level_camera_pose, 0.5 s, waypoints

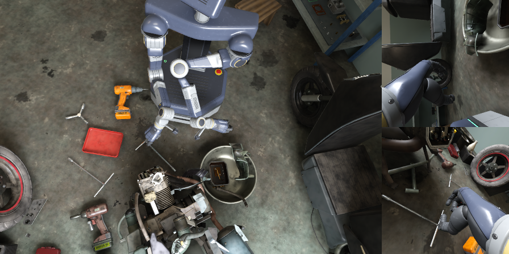R -61 1446 478, 0 100 0, -69 0 -72, 14, tips 17 26 107, 17 68 108, 6 43 74, -10 40 66, -21 39 60. L 355 1368 574, 42 69 59, -86 9 51, 60, tips 15 -10 124, 24 -85 125, 6 -84 126, -10 -40 66, -21 -39 59. Base. Camera 1641, 10 92 37, 99 -11 0
R485862369500600500431500428014t500500500i500500500m500500500r500500500l500500500 L589842393542569559414509551060t500500500i500500500m500500500r500500500l500500500 B500500500

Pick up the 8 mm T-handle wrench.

R485912368500600500431500428014m500501500
